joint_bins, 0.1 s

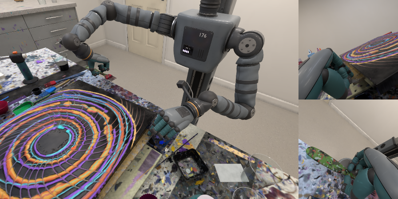R joints 113 55 -129 79 -62 110 17, 360 -359 55, 0 0 -100, -100 -1 0, 4, tips 18 33 106, 18 59 108, 6 44 68, -10 42 60, -21 40 55. L joints 9 22 -21 125 7 -44 32, 500 60 68, 60 -38 -71, -74 7 -67, 0, tips 21 -44 80, 17 -48 125, 6 -43 75, -10 -40 66, -22 -39 60. Torso joints 618. Camera 745 226 463, -61 -45 -65, -60 80 3

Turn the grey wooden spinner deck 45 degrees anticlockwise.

128 128 128 128 128 128 128 5 128 128 128 128 128 128 128 128 128 128 128 128 128 128 128 128 130 128 127 132 131 128 0 128 128 128 128 128 128 128 128 128 128 128 128 128 128 128 128
